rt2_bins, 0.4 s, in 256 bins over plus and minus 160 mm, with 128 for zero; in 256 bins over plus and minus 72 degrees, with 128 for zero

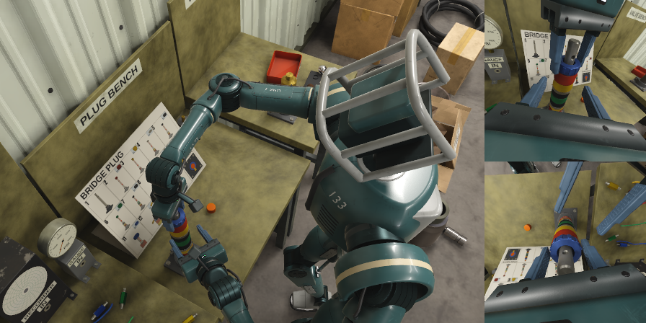R 495 -49 289, 0 -1 -100, 34 94 -1, 60. L 463 7 277, 48 -82 -31, -86 -50 0, 68. Base. Camera 324 502 1299, -1 -58 -81, -100 3 -1

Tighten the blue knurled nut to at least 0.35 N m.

0 128 128 128 128 129 213 115 128 128 128 128 128 128 96 128 128 128
